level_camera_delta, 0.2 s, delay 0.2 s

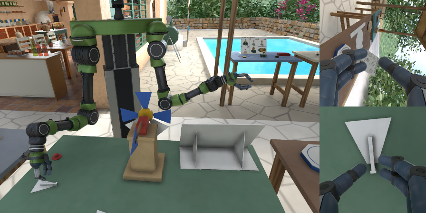R -581 728 737, 0 100 4, -5 -4 100, 18, tips 0 -18 146, 12 17 146, -12 17 146. L 565 438 1210, 94 19 -28, 18 -98 -4, 17, tips 0 18 145, 12 -17 147, -12 -16 146. Base. Camera 797, -1 44 90, 100 2 0

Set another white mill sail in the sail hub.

R500500500500500500499t500501499i500500500m500499500 L581545571502519503501t500500500i500500500m500500500 B500500500
